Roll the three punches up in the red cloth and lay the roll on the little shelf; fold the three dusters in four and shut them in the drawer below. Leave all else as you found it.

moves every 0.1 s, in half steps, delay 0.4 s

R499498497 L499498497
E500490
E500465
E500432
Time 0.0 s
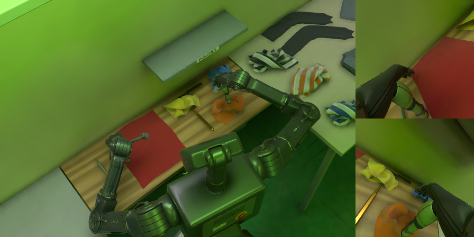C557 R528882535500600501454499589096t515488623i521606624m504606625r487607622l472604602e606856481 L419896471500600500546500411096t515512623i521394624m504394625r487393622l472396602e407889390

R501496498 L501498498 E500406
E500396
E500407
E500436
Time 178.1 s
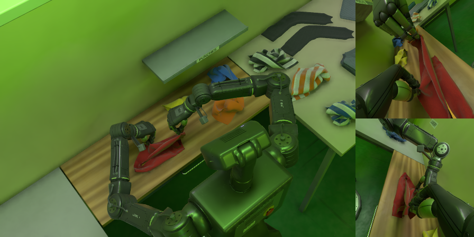C557 R480875482500600500402500478000t515541625i523550625m506546625r489543556l478542551e577831499 L447896481502600502427503432000t515463625i524451625m507451626r490457556l478458551e430860393

hold
L501498498
hold
hold
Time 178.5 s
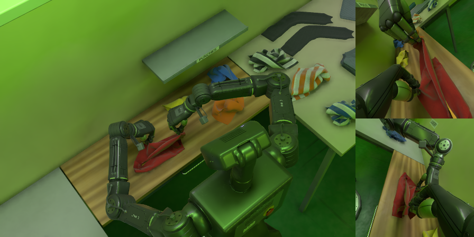C557 R480875482500600500402500478000t515541625i523550625m506546625r489543556l478542551e577831499 L446893480502600502427503432000t515463625i524451625m507451626r490457556l478458551e429860392

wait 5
R497498501 L492490489499498502500
R495498504 L485484482499494502500
R500496496500494500500 L478478474499490502500
R507496488500490500500e502494501 L477476467499488502500
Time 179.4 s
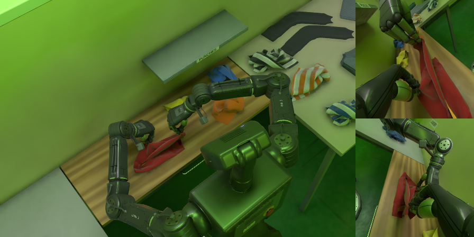C557 R480875482500600500402500478000t515541625i523550625m506546625r489543556l478542551e577831499 L446893480502600502427503432000t515463625i524451625m507451626r490457556l478458551e429860392

R512498484 L479474463499486502500
R514500483500496500500 L485476462497486501500
R514500483 L490476465498486499500
R511500485 L492476466500488500500
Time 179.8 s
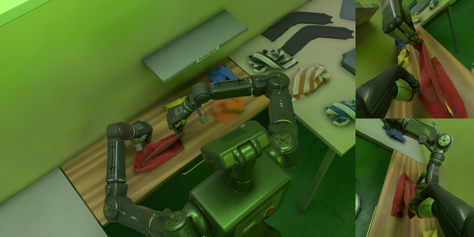C557 R480875482500600500403500475000t515541625i523550625m506546625r489543556l478542551e577830500 L443890476501600501431501428000t515463625i524451625m507451626r490457556l478458551e425859387

R511502485 L496478463499488502500e482494467
R512504484 L500478459499490502500
R512506484 L506478457500490500500
R511506485 L509480455498490499500
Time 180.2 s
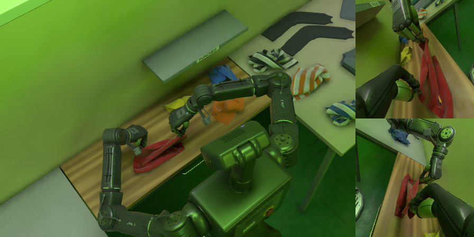C557 R482875479500600500404500473000t515541625i523550626m506546625r489543556l478542551e579830499 L440885469500600501438501421000t515463625i524451625m507451626r490457556l478458551e422859380

R511508485 L513484457498490499500
R512508486 L518490460500490500500
R512510486 L521496463
R511512485 L524504465
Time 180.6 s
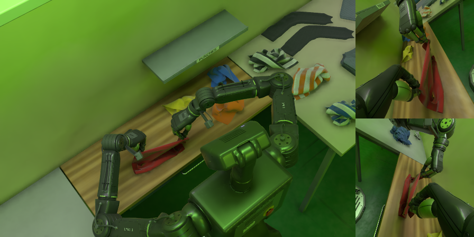C557 R484877476500600500404500473000t515541625i523550626m506546625r489543556l478542551e581831499 L440881460499600500445500417000t515463625i524451625m507451626r490457556l478458551e418859371

R511512485 L525510468
R511512488 L525514468
R511512488 L524518470
R509512489 L522518473
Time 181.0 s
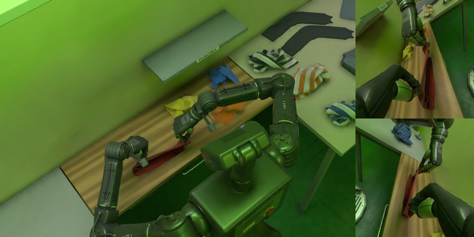C557 R486879473500600500404500473000t515542625i523550626m506546625r489543556l478542551e582832499 L444879452499600500450500414000t515463625i524451625m507451626r490457556l478458551e418860364

R505510491 L516516479
R504506493 L511514485
L508508491
hold
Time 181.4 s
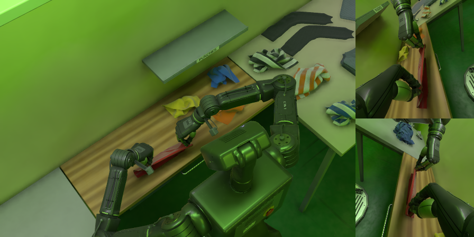C557 R488882471500600500404500473000t515542625i523550626m506546625r489543556l478542551e584834498 L449883446499600500449500414000t515463625i524451625m507451626r490457556l478458551e418862358

hold
hold
hold
hold
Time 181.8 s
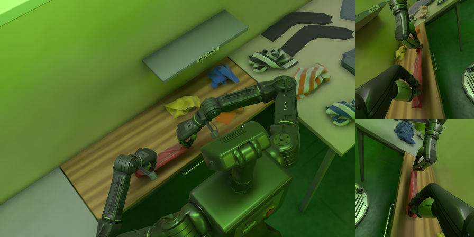C557 R489883470500600500404500473000t515542625i523550626m506546625r489543556l478542551e584834498 L451886443499600500449500414000t515463625i524451625m507451626r490457556l478458551e419863356

hold
hold
hold
hold
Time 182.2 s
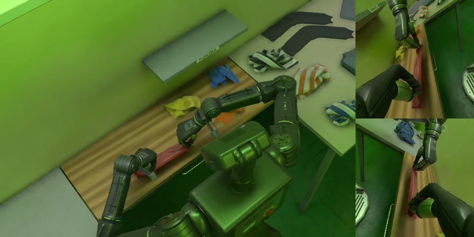C557 R489883470500600500404500473000t515542625i523550626m506546625r489543556l478542551e584834498 L451886443499600500449500414000t515463625i524451625m507451626r490457556l478458551e419863356

hold
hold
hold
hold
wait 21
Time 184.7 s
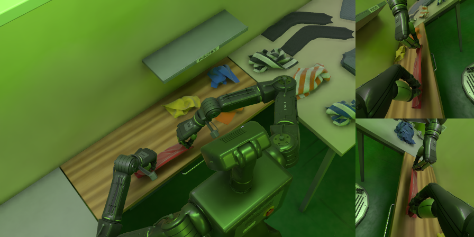C557 R489883470500600500404500473000t515542625i523550626m506546625r489543556l478542551e584834498 L451886443499600500449500414000t515463625i524451625m507451626r490457556l478458551e419863356

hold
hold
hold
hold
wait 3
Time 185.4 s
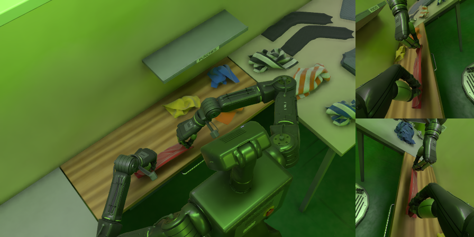C557 R489883470500600500404500473000t515542625i523550626m506546625r489543556l478542551e584834498 L451886443499600500449500414000t515463625i524451625m507451626r490457556l478458551e419863356

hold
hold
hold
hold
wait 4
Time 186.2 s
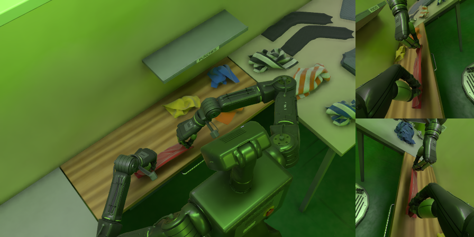C557 R489883470500600500404500473000t515542625i523550626m506546625r489543556l478542551e584834498 L451886443499600500449500414000t515463625i524451625m507451626r490457556l478458551e419863356

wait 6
R506502494506500506500 L504502493507500504500
R511508488513498510500 L509506489513500510500
R515512481520498514500 L512510484519500515500
R517512478522498517500 L513512482522502517500
R517514478523498520500 L514514483524502518500
R516516479524498518500 L514514483523502520500
R515518481524498518500 L512516484523502520500
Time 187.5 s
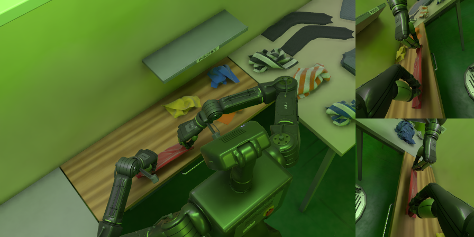C557 R490885469495600506404497472000t515542625i523550626m506546625r489543556l478542551e587836497 L451887442495600506449503414000t515463625i524451625m507451626r490457556l478458551e420864351

R512516484526498519500e523530483 L511516485525502521500
R511516485526498519500e521530482 L511518485525502521500
R511518485526498519500 L511518485524502518500
R510520487526498519500 L510518487523502520500
